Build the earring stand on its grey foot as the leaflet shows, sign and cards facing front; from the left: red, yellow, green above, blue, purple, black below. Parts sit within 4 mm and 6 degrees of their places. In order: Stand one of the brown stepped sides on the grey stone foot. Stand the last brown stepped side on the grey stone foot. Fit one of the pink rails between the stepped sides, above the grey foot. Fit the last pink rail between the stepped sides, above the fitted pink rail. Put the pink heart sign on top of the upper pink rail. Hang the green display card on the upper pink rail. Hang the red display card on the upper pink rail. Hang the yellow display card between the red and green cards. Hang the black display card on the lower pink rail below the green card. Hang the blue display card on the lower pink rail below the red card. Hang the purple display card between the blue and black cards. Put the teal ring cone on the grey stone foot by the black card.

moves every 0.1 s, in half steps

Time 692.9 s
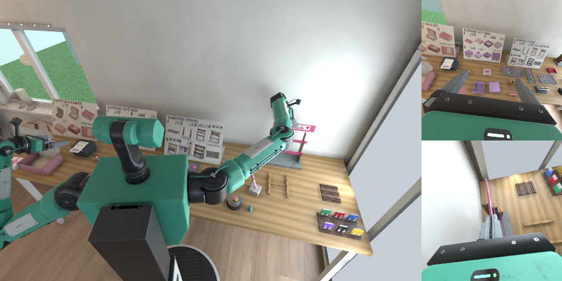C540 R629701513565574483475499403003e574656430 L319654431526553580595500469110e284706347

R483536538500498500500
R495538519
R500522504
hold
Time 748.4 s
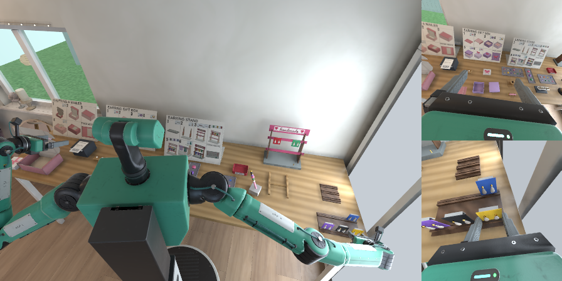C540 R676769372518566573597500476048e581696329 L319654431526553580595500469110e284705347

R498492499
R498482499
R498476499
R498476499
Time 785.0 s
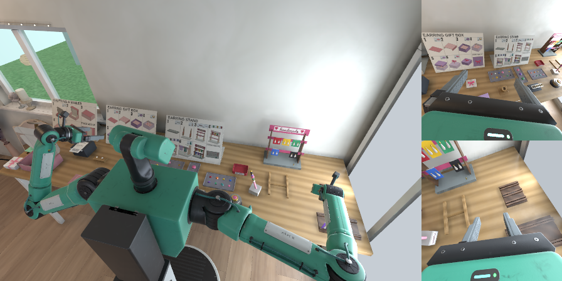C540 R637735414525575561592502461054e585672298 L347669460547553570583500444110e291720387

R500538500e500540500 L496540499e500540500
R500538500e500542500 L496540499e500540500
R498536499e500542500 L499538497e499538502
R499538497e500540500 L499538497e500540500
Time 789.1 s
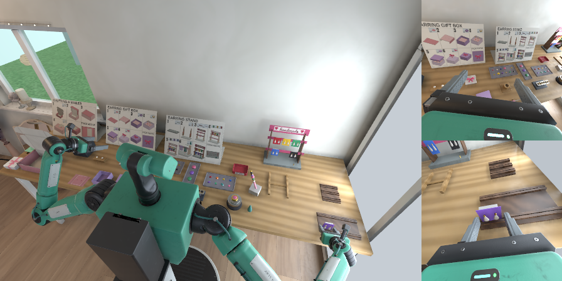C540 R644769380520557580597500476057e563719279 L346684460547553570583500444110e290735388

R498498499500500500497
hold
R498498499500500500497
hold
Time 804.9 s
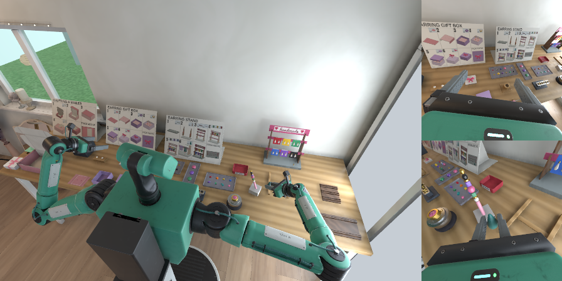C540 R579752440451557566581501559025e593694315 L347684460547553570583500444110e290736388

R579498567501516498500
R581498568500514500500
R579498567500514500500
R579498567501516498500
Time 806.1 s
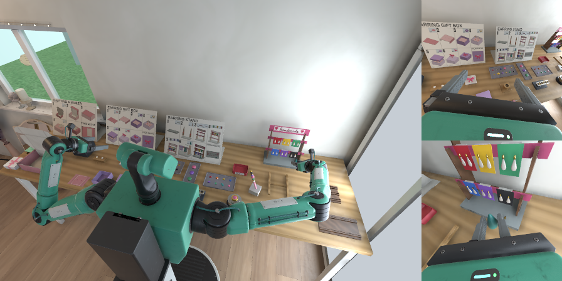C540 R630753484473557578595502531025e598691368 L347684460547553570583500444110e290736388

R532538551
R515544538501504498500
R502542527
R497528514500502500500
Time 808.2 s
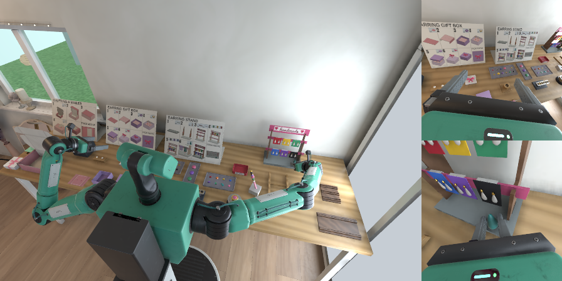C540 R635768495478559578596499528025e594700384 L347684460547553570583500444110e290736388

hold
R501498498
R501498498501500498515
R501498498501502498507
hold
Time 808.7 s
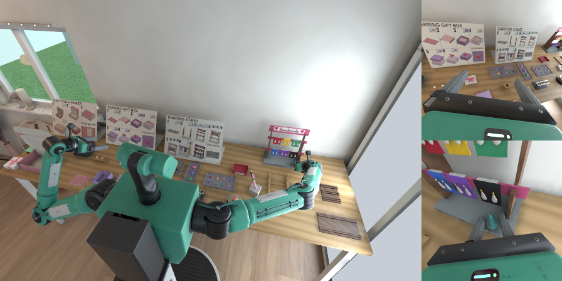C540 R635768495479559578596498528036e594700383 L346684460547553570583500444110e290736388

R501498498500500500500
hold
hold
hold
hold
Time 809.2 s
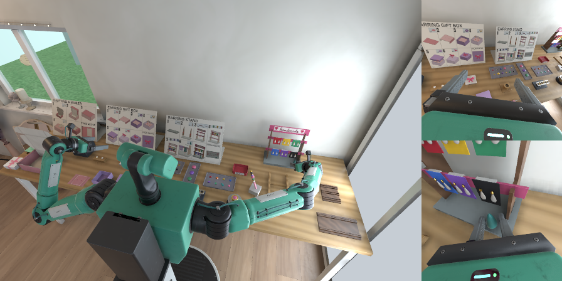C540 R635768495479559578596498527032e594700383 L347684460547553570583500444110e290736388

R501484486
R507468471
R512450459
R511436455
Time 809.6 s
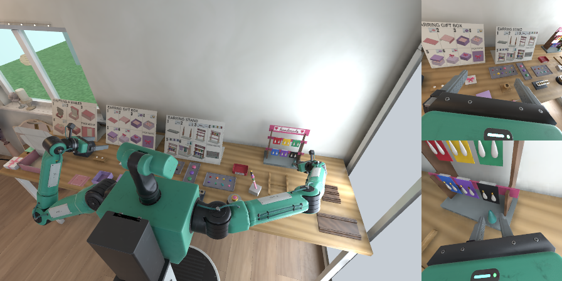C540 R637761488479559578596498527032e596696377 L347684460547553570583500444110e290736388

R509422450e517452440
R505412444500498500540
R500408440500498500540
R494410438500500500540
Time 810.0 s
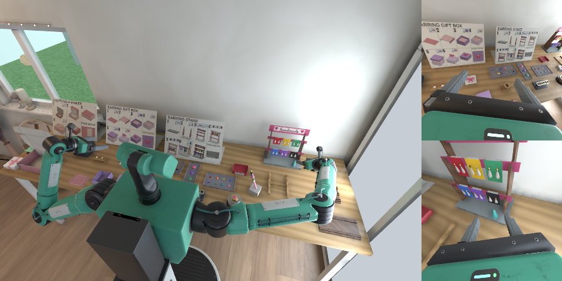C540 R638742476479559578596498527068e599687361 L347684460547553570583500444110e290736388

R490412438500500500533
R486418441
R488436453
R492456467
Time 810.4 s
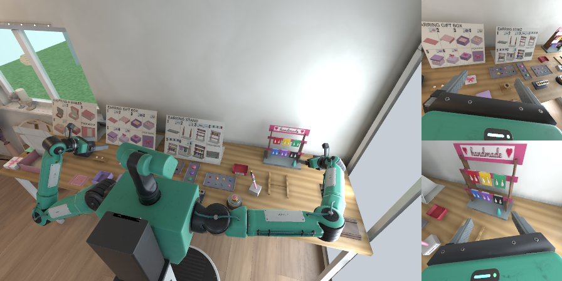C540 R635727465479559578596498527091e600685344 L346684460547553570583500444110e290736388

R494476483
hold
hold
hold
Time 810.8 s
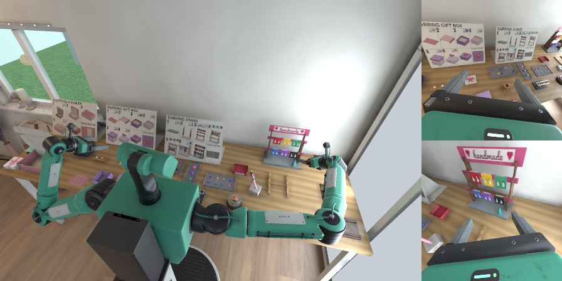C540 R635725464479559578596498528091e599685341 L347684460547554570583500444110e290736388

hold
hold
hold
hold
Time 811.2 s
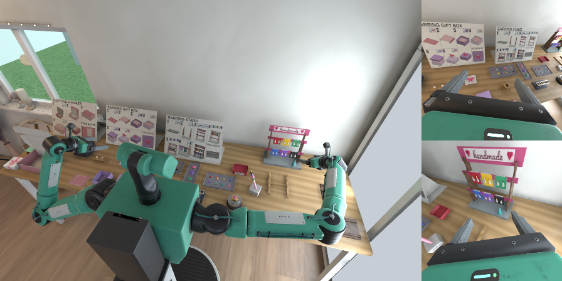C540 R635725464479559578596498528091e599685341 L347684460547553570583500444110e290736388

hold
hold
hold
hold
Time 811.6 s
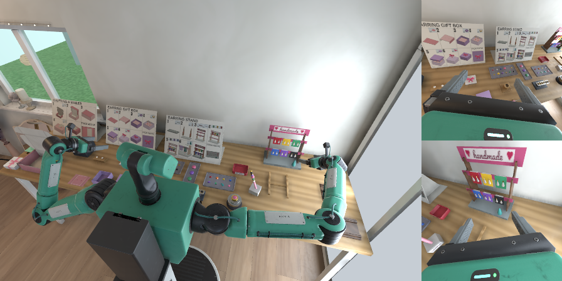C540 R635725464479559578596498528091e599685341 L347684460547553570583500444110e290736388

done
